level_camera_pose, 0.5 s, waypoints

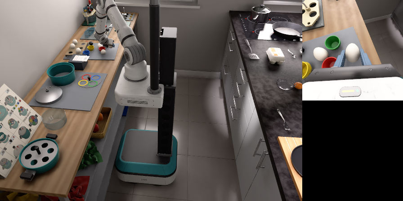R -352 1044 1917, 21 72 66, 95 0 -30, 42. Base. Camera 1106, -1 66 75, 100 1 0
R412761729521572566595500470042 B500500500

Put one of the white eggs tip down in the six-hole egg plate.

R403747688522585548591500458039
